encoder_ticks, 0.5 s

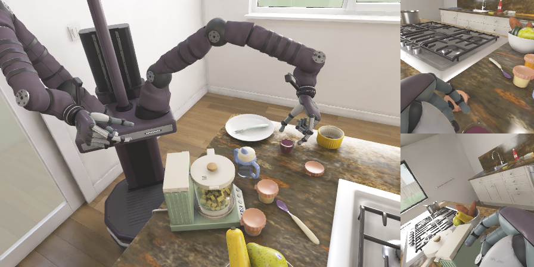R joints -21 9 -12 123 111 27 -72, 531 40 224, 14 90 -41, 99 -11 9, 47, tips 15 -2 140, 15 85 141, 7 35 80, -9 32 70, -22 32 63. L joints 33 36 -27 62 58 70 -50, 546 583 71, 11 -58 -80, -98 -19 0, 48, tips 15 2 140, 15 -86 141, 6 -35 79, -9 -33 70, -22 -31 62. Torso joints 525. Camera 1159 102 627, -79 19 -59, 28 96 -7
1814,2146,1907,3449,3315,2357,1223,47,15,-2,140,15,85,141,7,35,80,-9,32,70,-22,32,63,2421,2459,1740,2750,2702,2845,1473,48,15,2,140,15,-86,141,6,-35,79,-9,-33,70,-22,-31,62,525

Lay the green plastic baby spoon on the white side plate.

1814,2146,1907,3449,3315,2357,1223,47,15,-2,140,15,86,141,7,35,80,-9,32,71,-22,32,62,2422,2476,1754,2797,2721,2799,1425,47,16,2,140,15,-85,141,7,-35,79,-9,-33,70,-22,-31,63,525
